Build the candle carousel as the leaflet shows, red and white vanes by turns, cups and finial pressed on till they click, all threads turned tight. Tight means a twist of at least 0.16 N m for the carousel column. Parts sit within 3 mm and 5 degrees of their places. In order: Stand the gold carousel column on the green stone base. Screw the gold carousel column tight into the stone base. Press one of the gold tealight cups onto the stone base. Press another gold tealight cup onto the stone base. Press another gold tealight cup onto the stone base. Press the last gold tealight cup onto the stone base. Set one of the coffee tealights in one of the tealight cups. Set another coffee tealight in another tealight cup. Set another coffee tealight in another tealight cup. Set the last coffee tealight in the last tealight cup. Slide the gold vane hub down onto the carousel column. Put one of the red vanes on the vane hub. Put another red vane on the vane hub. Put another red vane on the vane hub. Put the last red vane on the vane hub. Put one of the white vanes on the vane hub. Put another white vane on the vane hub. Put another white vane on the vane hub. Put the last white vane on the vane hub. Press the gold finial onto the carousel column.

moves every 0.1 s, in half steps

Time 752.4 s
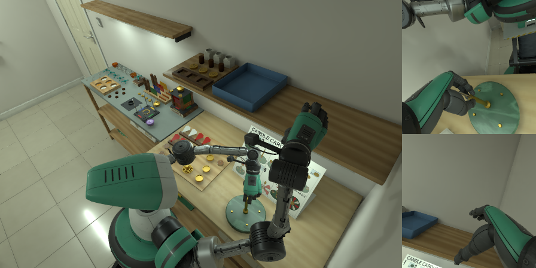C544 R556611371518563575558431544096t515488623i521606624m504606625r487607622l472604602e534682320 L532742390497600500516501599005t516465624i523445625m505446625r490458556l478458551e462706435

L500500500501488502500t498490497i499506498m500505498r500499500
L498500501501474502500t500498500i500501500m500501500r500499500
L500500503503454500500t500501500i500499500m500499500r500501500e471492552
L500502503503436500500t501501500i500498500m500498500r500501500
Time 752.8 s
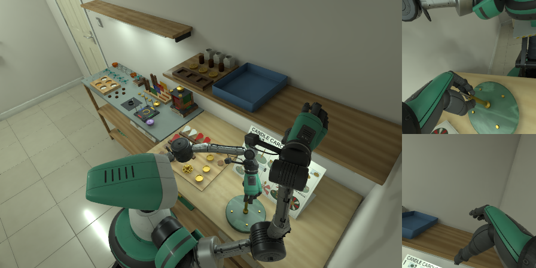C544 R556611371518563575558431544096t515488623i521606624m504606625r487607622l472604602e534682320 L532742390496600500498500600007t515466624i524444625m505445625r490457556l478458551e459705441

L500500503500414500500t501502500i500498500e447476573
L500500503499400498500i500498500m500498500
L498498501499398498500e442432546
L499496498499400498500t500499499i499499499
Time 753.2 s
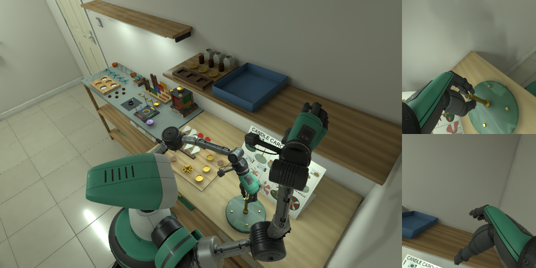C544 R556611371518564575558431544096t515488623i521606624m504606625r487607622l472604602e534682319 L532742391496600498436499576012t516468624i524441626m505442625r490458556l478458551e448696454

L499496498499402498500
L499496498499406498500t500499500e473392460
L499498498500406500500
L499498498500402500500i500501500
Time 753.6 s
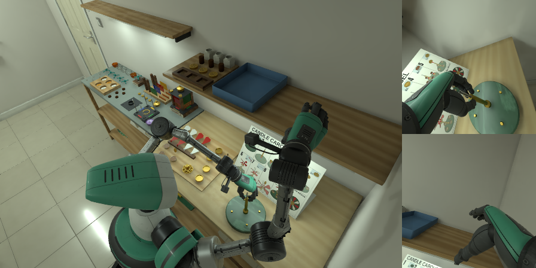C544 R556611371518563575558431544096t515488623i521606624m504606625r487607622l472604602e534682319 L532742391499600497401499517011t516467624i523440625m505442625r490458556l478458551e442675447

L500500497500400500500i500499501m500499500r500500501l500500501
L502498499500396500500e530478425
L501498502500392500500i500499500l500501501e551524449
L500500500500390500500r500500501e566560463
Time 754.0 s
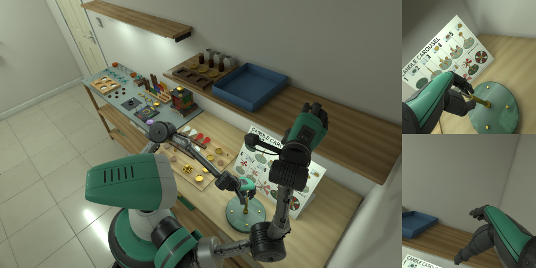C544 R556611371518563575558431544096t515488623i521606624m504606625r487607622l472604602e534682319 L532742391502600497417500445013t516468624i523439625m505441625r490458557l478458552e447669432

L499500498500396500500e570576465
L499500498500412500500e560574466
L499500498501436502500t500498499e546564470
L499502498500466503500
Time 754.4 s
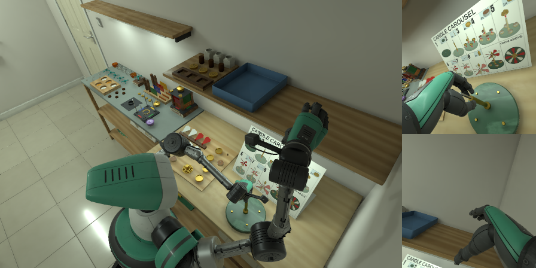C544 R557611371518564575558431544096t515488623i521606624m504606625r487607622l472604602e534682319 L532742391504600499466501406013t515468624i523439625m505441625r490458558l478459552e459683425

hold
hold
Lt501498499
Lt500501500i501503500m501505500r500501508l501502508
